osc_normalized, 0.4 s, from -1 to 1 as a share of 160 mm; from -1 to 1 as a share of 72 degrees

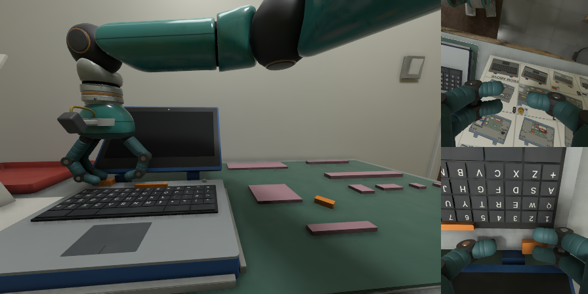R 506 109 46, 0 0 -100, 11 99 0, 38, tips 0 -28 129, 12 28 131, -12 27 131. L 371 342 250, 0 1 -100, 1 100 1, 24, tips 0 22 129, 12 -20 131, -12 -20 130. Base. Camera 188 -24 165, 95 -25 -18, -25 -97 0

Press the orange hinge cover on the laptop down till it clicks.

[-0.001, -0.001, -0.081, 0.000, 0.000, 0.000, 0.40, 0.000, 0.000, 0.000, 0.000, 0.000, 0.000, 0.000, 0.000, 0.000, 0.000, 0.000, 0.000, 0.000, 0.000, 0.000, 0.61, 0.000, 0.000, 0.000, 0.000, 0.000, 0.000, 0.000, 0.000, 0.000, 0.000, 0.000, 0.000]
